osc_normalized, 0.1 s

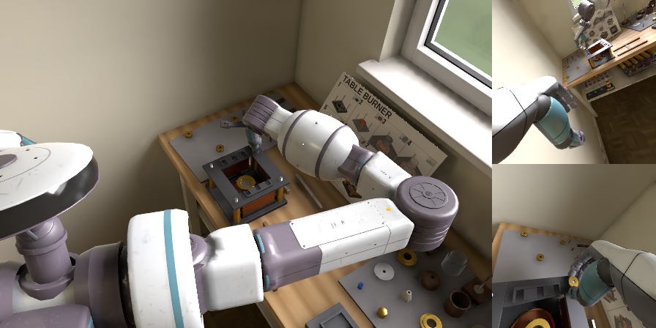R 607 -456 131, 0 2 -100, 97 -25 -1, 15, tips 17 41 151, 34 78 153, 9 76 153. L 500 177 255, 1 0 -100, -50 86 -1, 58, tips 21 -19 153, 30 -97 154, 6 -97 155. Base. Camera -311 -256 1100, 65 -12 -75, -19 -98 0

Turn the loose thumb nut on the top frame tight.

[0.000, 0.000, 0.000, 0.002, -0.004, -0.049, 1.00, 0.009, 0.001, 0.002, 0.000, 0.000, 0.000, 0.000, 0.000, 0.000, 0.000, 0.000, 0.000, 0.000, 0.000, 0.000, 0.03, 0.000, 0.000, 0.000, 0.000, 0.000, 0.000, 0.000, 0.000, 0.000, 0.000, 0.000, 0.000]
